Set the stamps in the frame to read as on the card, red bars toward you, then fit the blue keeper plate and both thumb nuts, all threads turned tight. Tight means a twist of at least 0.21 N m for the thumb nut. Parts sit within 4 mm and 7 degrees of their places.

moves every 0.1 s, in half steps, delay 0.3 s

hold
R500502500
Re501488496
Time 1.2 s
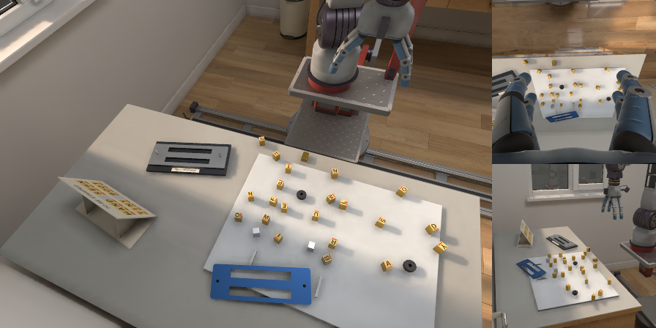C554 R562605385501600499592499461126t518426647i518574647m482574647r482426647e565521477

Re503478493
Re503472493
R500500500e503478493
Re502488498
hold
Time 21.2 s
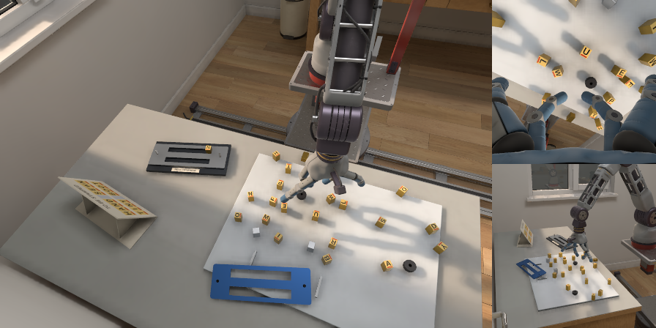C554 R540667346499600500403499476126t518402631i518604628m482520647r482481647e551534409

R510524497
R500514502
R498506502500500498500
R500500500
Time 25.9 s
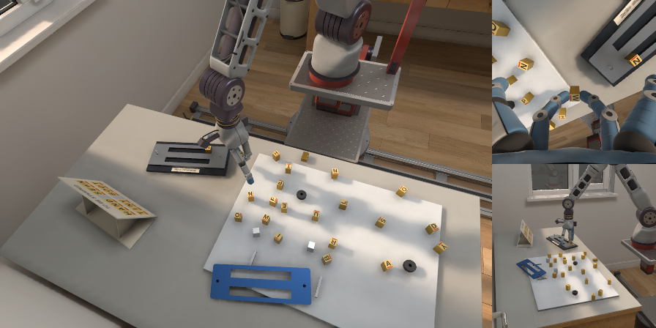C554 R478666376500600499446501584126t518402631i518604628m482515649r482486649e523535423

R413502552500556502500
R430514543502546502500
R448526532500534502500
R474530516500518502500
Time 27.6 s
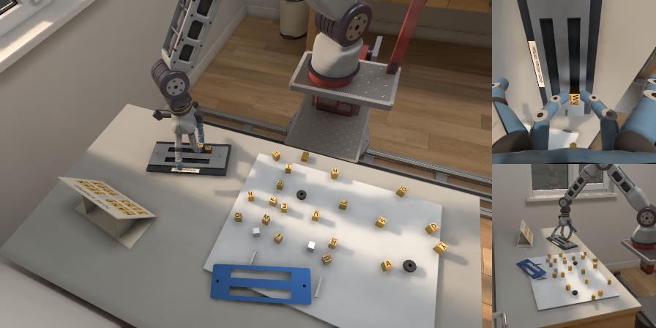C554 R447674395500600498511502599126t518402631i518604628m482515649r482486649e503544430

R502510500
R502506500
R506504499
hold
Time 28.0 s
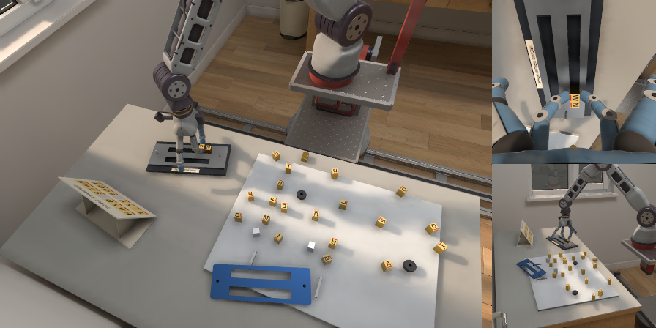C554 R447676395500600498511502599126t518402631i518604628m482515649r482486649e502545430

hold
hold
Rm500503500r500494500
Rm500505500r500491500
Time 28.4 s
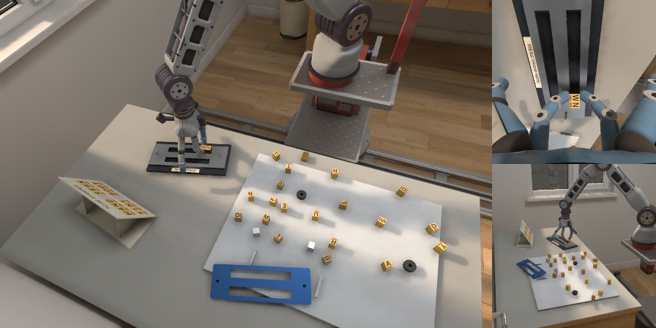C554 R448677395500600498511502599126t518402631i518604628m482515649r482486649e502545429

Rm500506500r500491500
Rm500503500r500495500
Rm500500499r500501499
Rm500499498r500503498
hold
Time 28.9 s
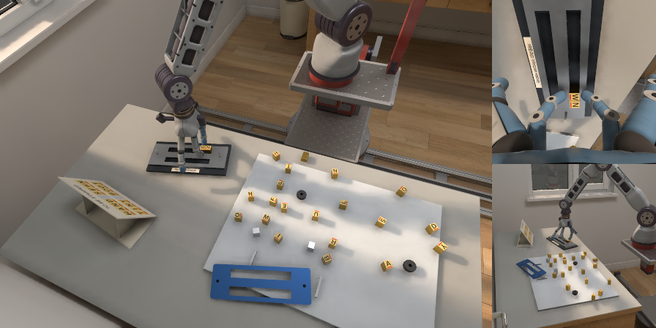C554 R448677395500600498511502599126t518402631i518604628m482519648r482480648e502545429

hold
Rr500500499
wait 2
R500488500
R502472498500496500500
R512454486500482500500
R526450472500464500500
R542464455500442500500
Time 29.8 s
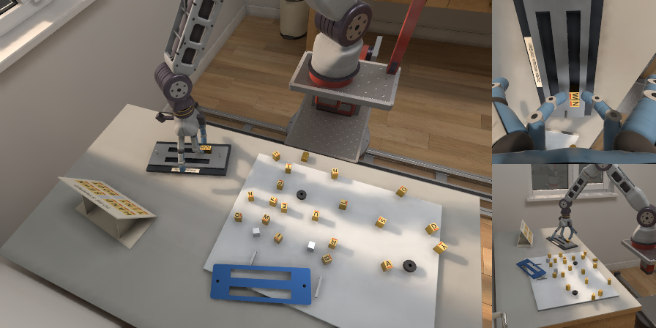C554 R448675395500600498511502599126t518402631i518604628m482519647r482480647e503545430

R554486441500424498500
R561498434500416498500
R565500436500414500500
R567502437500414500500
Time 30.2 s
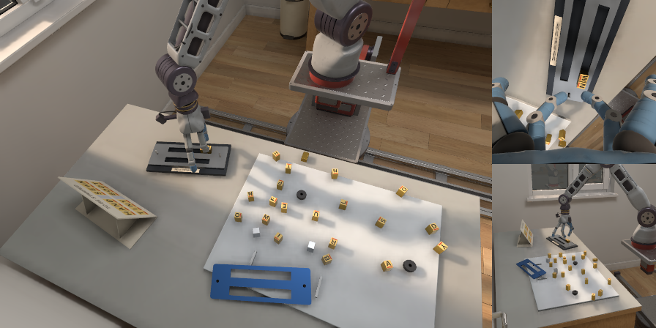C554 R456667386501600498472502596126t518402631i518604628m482519647r482480647e511540428

R568500439500416500500
R568500441500416500500
R570500441500416500500
R570500443500414498500
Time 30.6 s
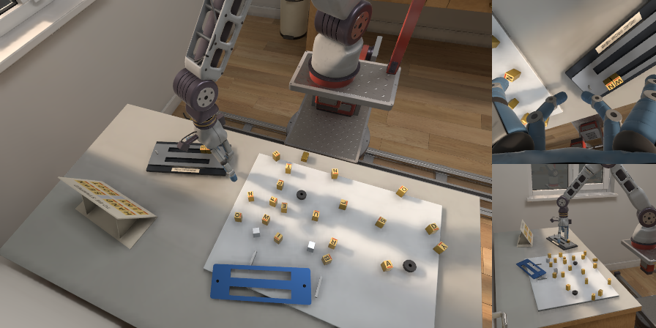C554 R468667374501600499426501567126t518402631i518604628m482519647r482480647e516539423

R571500445500414498500
R571500447498416498500
R573500448498416500500
R572500453500416500500
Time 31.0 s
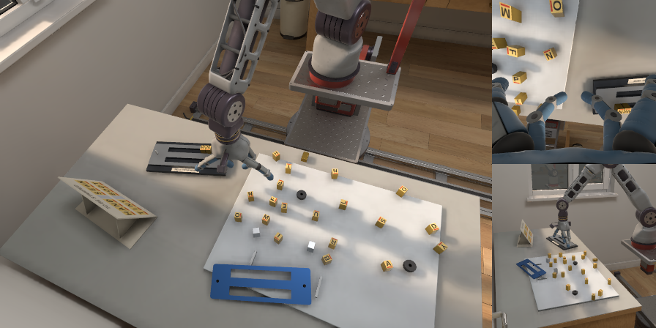C554 R483667363501600501401501511126t518402631i518604628m482519647r482480647e523539416

R570500455500414498500
R568500455500414498500
R568500455498416498500
R566502458498418498500
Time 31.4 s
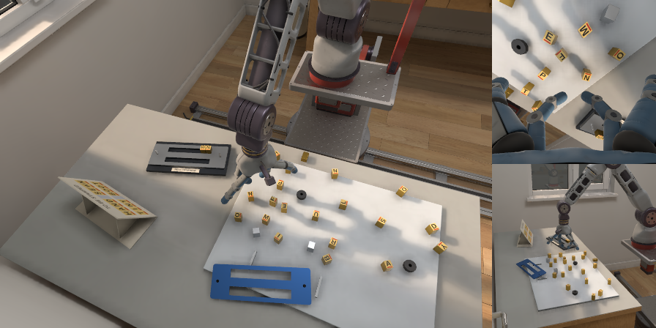C554 R499667352500600501412500452126t518402631i518604628m482519647r482480647e531538411

R559502463500422500500
R548514470500436500500
R533526479500454498500
R517530489500476498500
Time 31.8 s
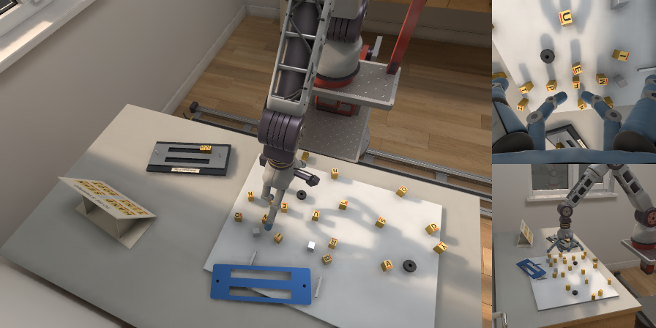C554 R514667342500600500462500407126t518402631i518604628m482519647r482480647e540539405

R506524497
R502514502
R500506500
hold
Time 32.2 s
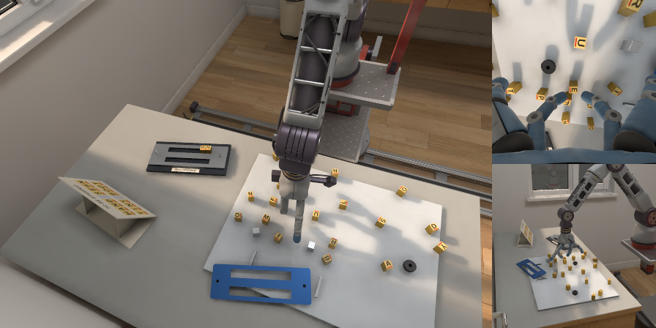C554 R519672340500600500483500401126t518402631i518604628m482519647r482480647e541542402

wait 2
R498504502
R496512503
R496518503
R498522500
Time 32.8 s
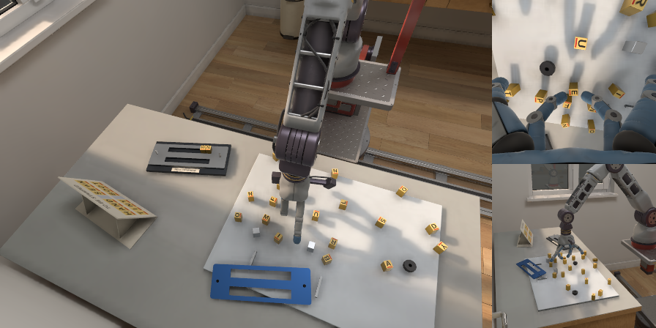C554 R519673340500600500483500402126t518402631i518604628m482519647r482480647e541543401

R500518500
R500514500
R500506500
R500504500
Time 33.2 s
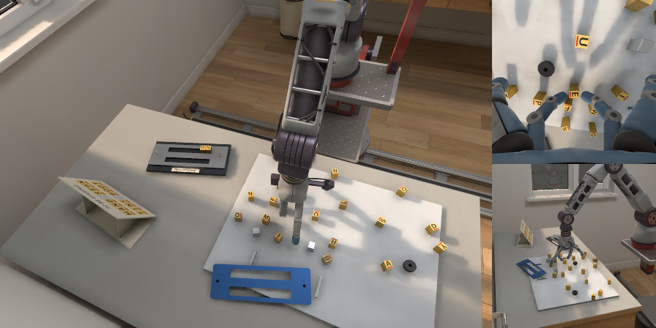C554 R518676340500600500483500402126t518402631i518604628m482519647r482480647e540544399

hold
hold
Rm500491500r500508501
hold
Rm500490499r500509500
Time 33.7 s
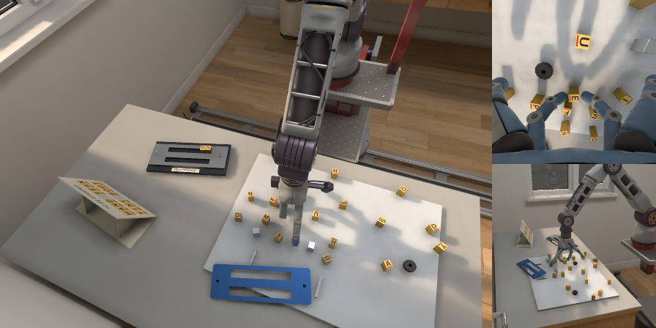C554 R518678340500600500483500402126t518402631i518604628m482519647r482480647e539545398

Rm500489498r500511498
Rm500488497r500513497
Rm500488497
hold
hold
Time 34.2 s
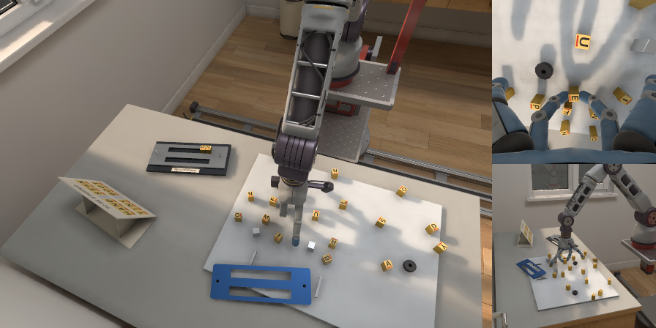C554 R518678340500600500483500402126t518402631i518604628m482514649r482485649e539545398

hold
R500488500
R498472500
R491450505500512500500
R477438511500526500500
R457452525500552500500
R441480535500574500500
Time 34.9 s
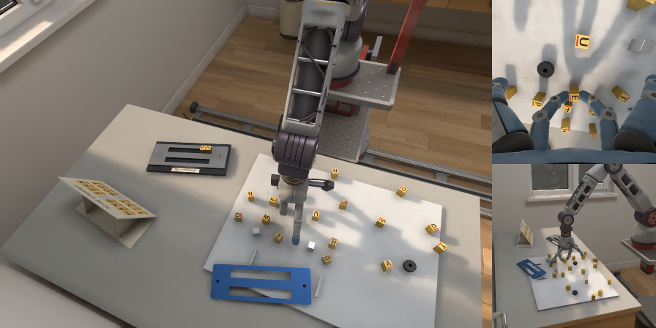C554 R518674340500600500482500402126t518402631i518604628m482515649r482485649e540542402

R430498543500586500500
R426498544500586502500
R424500544500586502500
R424500546500586502500
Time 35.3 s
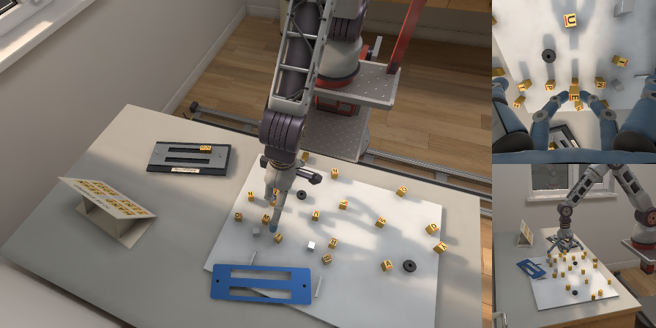C554 R508666346501600500443500418126t518402631i518604628m482515649r482485649e536539408

R425500550500586500500
R425498552500586500500
R423498552500586502500
R421500554502586502500
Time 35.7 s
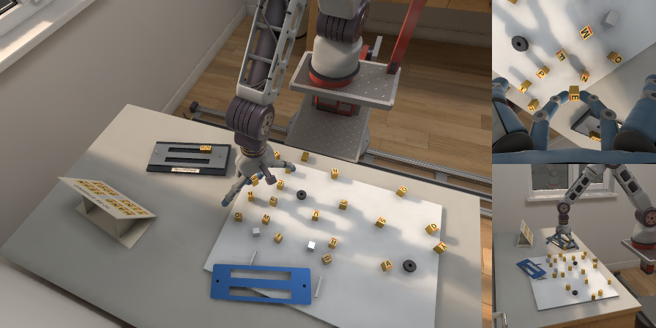C554 R492666355500600500406500467126t518402631i518604628m482515649r482485649e528538413

R422500556502588502500
R424500558500588502500
R426500562500586502500
R427502564500586500500
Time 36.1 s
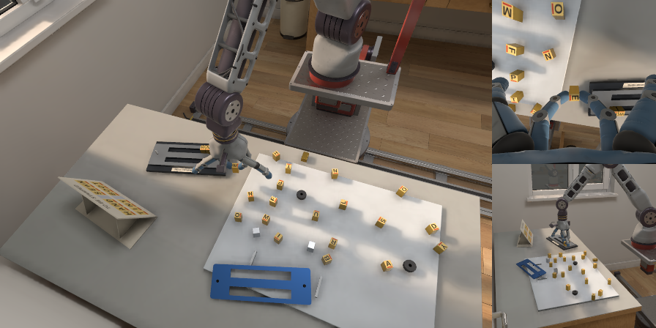C554 R478666365500600500402501521126t518402631i518604628m482515649r482485649e522539417

R429500563500586500500
R429498565500586502500
R433500565502584502500
R437504562502580502500
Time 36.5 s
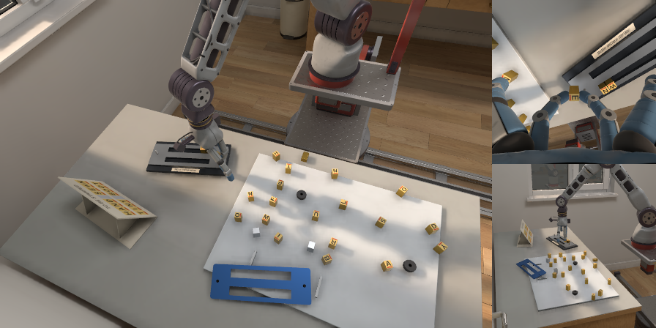C554 R460667379500600499440501580126t518402631i518604628m482515649r482485649e512540425

R451514550500566502500
R465526536500546502500
R482530517500524500500
R495524507
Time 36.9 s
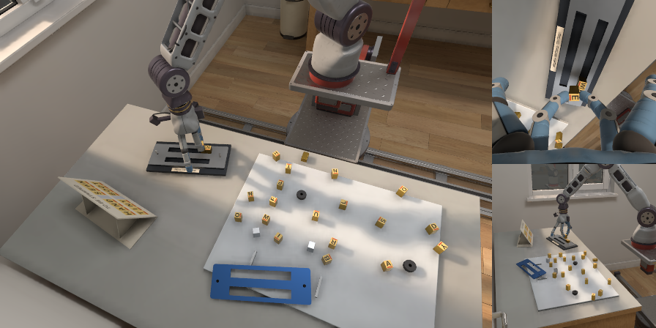C554 R447667391500600499489500599126t518402631i518604628m482514649r482485649e506542430

R500512502
R500504500
hold
hold
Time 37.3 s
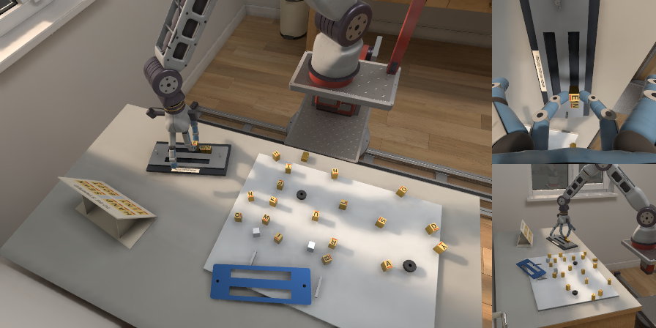C554 R443672396500600499511501599126t518402631i518604628m482515649r482485649e502545431

hold
R500502500500502500500
R500506500498504500500
R502510500
R502508502
R502508500
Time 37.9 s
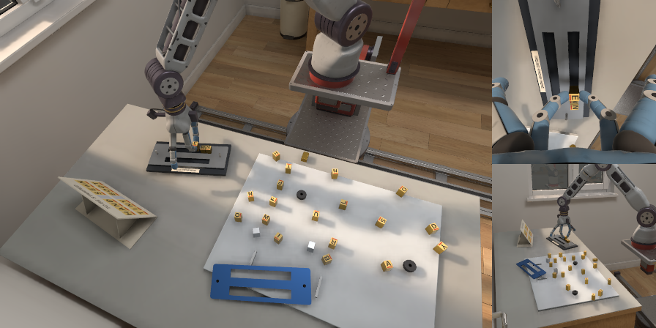C554 R443673395499600499511501599126t518402631i518604628m482515649r482485649e501545430

R502508500
R502510500
R502510502
R504510499
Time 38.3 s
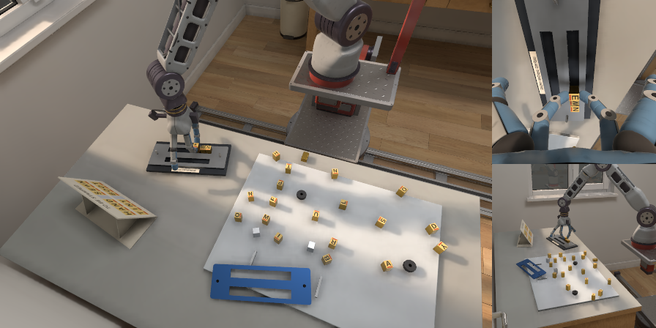C554 R443674396499600498513502599126t518402631i518604628m482515649r482485649e501546430

R506504499
R506502499
hold
hold
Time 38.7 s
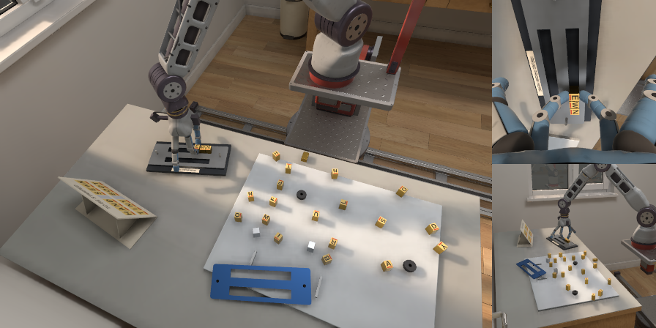C554 R444677395499600498513502599126t518402631i518604628m482515649r482485649e500546430

hold
Rm500503500r500497500
Rm500505500r500495500
Rm500506500r500494500
Rm500503500r500497500
Rm500501499r500500499
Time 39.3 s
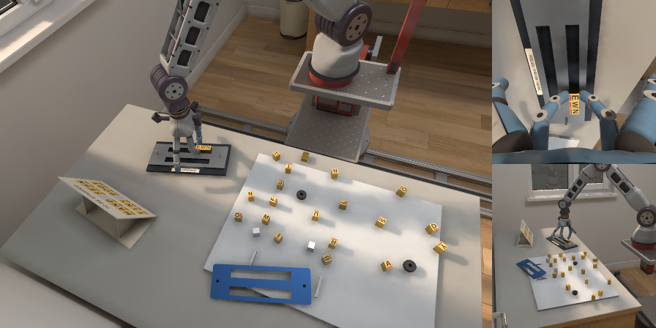C554 R444677395499600498513502599126t518402631i518604628m482515649r482485650e500546430

Rm500499498r500501498
hold
Rm500500498r500499498
Rm500501499r500499499
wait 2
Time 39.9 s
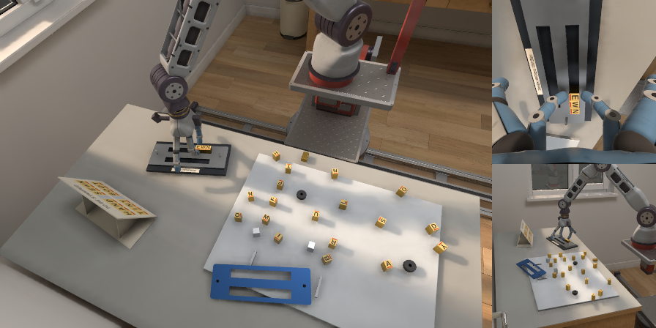C554 R444677395499600498513502599126t518402631i518604628m482519647r482481647e500546430

R500486500
R502470498500498500500
R516452487500484500500
R537448474500466500500
R560464458500444500500
R579488448500428500500
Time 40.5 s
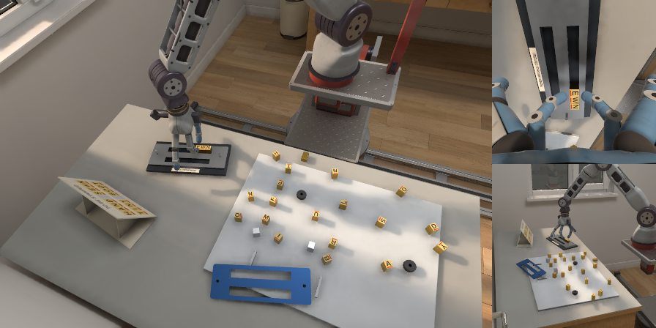C554 R445671394499600498508502600126t518402631i518604628m482519647r482481647e504543431

R588498440500420500500
R592500442500418498500
R592500442500418498500
R595500443500418498500
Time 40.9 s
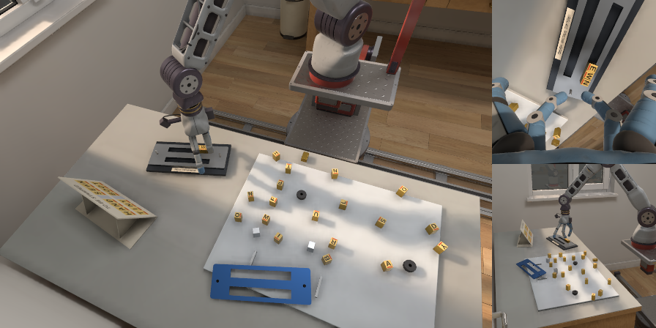C554 R458667386499600498468501595126t518402631i518604628m482519647r482481647e511539429

R597500445500418498500
R597500447500418498500
R597500447500418500500
R598500451500418500500
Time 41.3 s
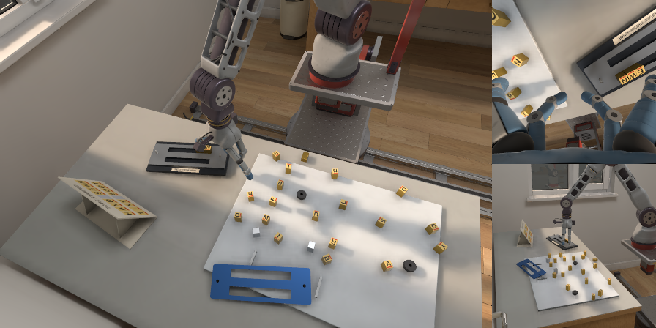C554 R478667374500600499420501560126t518402631i518604628m482519647r482481647e521536423

R598500451500418498500
R598500455500418498500
R598500455500418498500
R599498457500420498500
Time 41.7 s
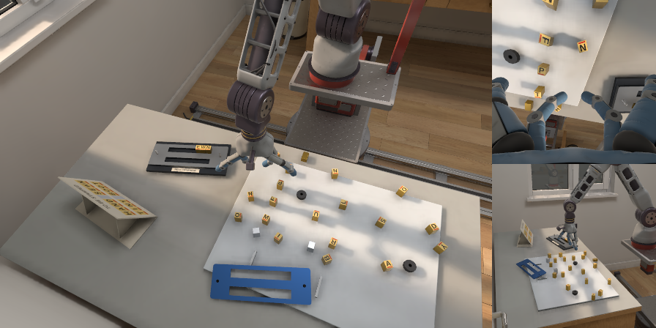C554 R499667364500600500400500504126t518402631i518604628m482519647r482481647e531534417

R597500459500420498500
R595500461500418498500
R595500461500418498500
R593500462500418498500
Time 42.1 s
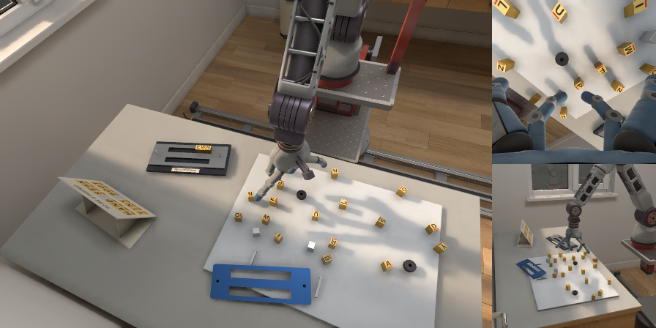C554 R520667354500600500415501448126t518402631i518604628m482519647r482481647e541534413

R592500464500418498500
R590502464500418498500
R588500464500418498500
R586500465500418498500
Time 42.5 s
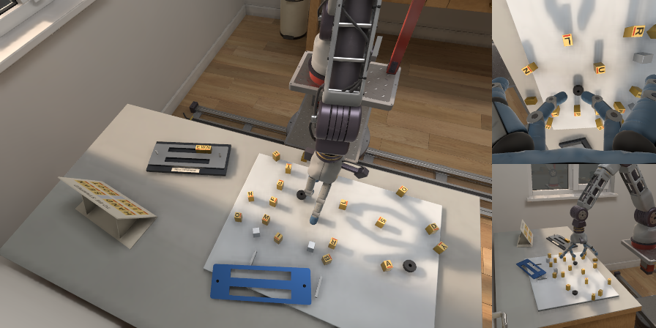C554 R542667346500600501466501406126t518402631i518604628m482519647r482481647e554535408

R584500467500418498500
R584500465498418498500
R579500464498420498500
R574504465500424500500
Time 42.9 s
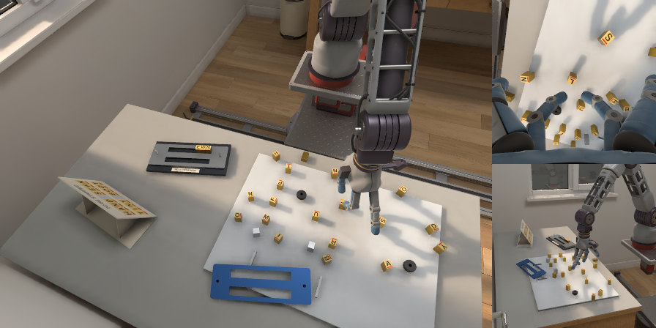C554 R558667340500600501518501402126t518402631i518604628m482519647r482481647e560536405

R558514471500438500500
R543526479500456498500
R523530490500476498500
R508526497
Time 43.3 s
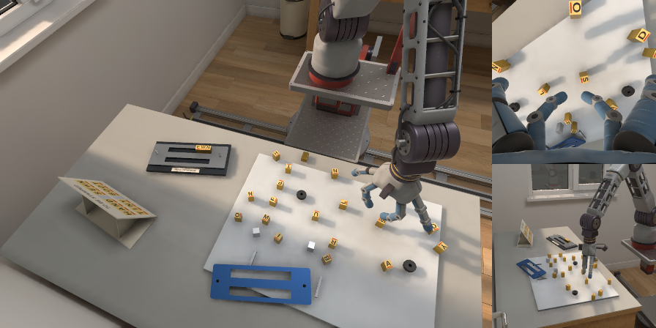C554 R576668332499600500572501430126t518402631i518604628m482519647r482481647e570540400

R500514500
hold
R500500500
hold
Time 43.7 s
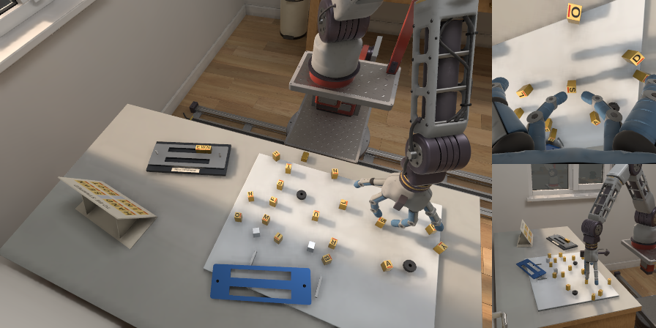C554 R579673331500600500579500438126t518402631i518604628m482519647r482481647e572543396

hold
R499506504
R497512507500498500500
R497518507
R497522505
R498520502
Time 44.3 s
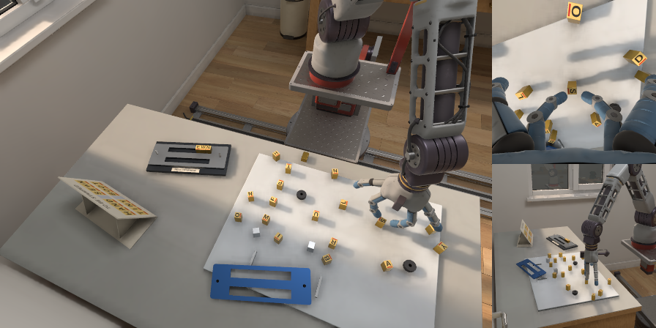C554 R579674331500600500579500438126t518402631i518604628m482519647r482481647e572543396

R500516500
hold
hold
hold
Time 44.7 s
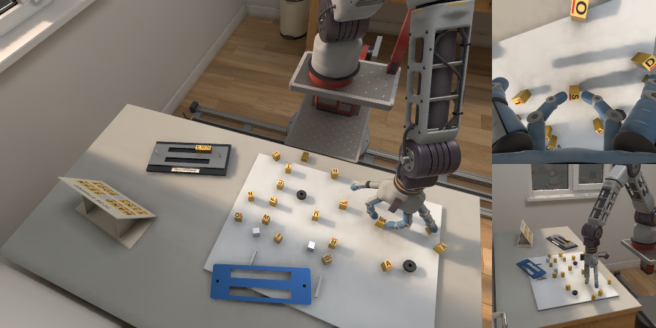C554 R578678332500600500579500439126t518402631i518604628m482519647r482481647e572545394

hold
Rm500492500r500508500
Rm500491500r500509500
Rm500491500r500509500
Rm500490499r500510499
Rm500489498r500511498
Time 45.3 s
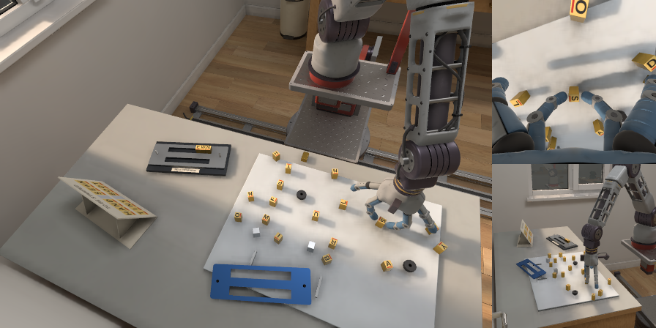C554 R578678332500600500579500439126t518402631i518604628m482517647r482483647e572545394

hold
Rm500489497r500511497
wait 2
R500490500
R498474500
R490450503500510500500
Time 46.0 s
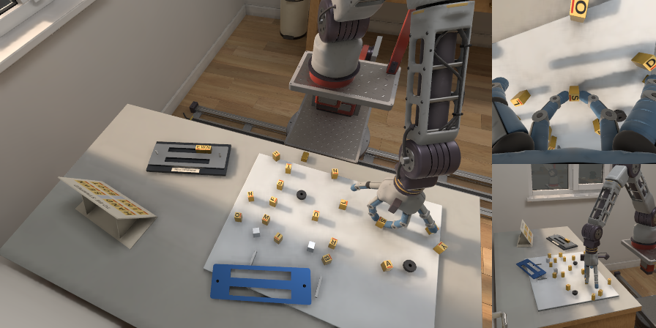C554 R578678332500600500579500439126t518402631i518604628m482514649r482485649e572545394

R477438510500522500500
R455452521500544500500
R434478530500566500500
R422496534502576500500
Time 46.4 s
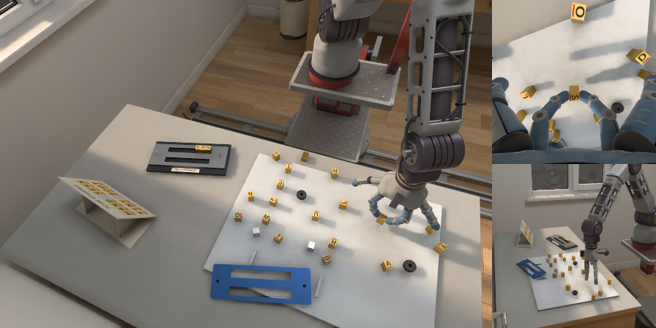C554 R577671332500600500576500435126t518402631i518604628m482515649r482485649e571542397

R420498534500578500500
R418500533500578502500
R418498533500578502500
R416500531500578502500
